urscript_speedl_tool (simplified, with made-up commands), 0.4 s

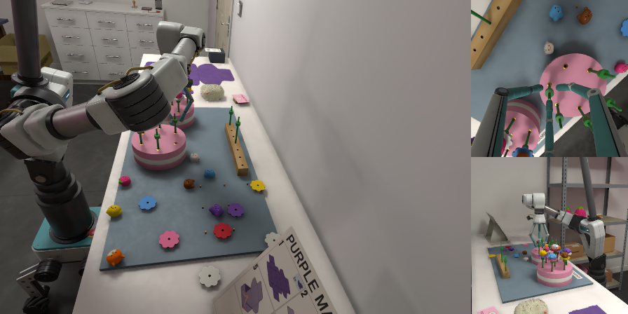R -174 509 839, 0 100 0, -94 0 -34, 32, tips 0 -22 200, 20 11 200, -19 11 199. Base. Camera 652, 7 62 78, 99 -11 0

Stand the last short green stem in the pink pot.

speedl(in_tool([-0.017, -0.056, -0.093, 0.00, 0.00, 0.00]), a=5)
rq_move(209)
set_thumb([0.000, 0.000, 0.000])
set_index([0.000, 0.000, 0.000])
set_middle([0.000, 0.000, 0.003])
set_base([0.000, 0.000, 0.000])
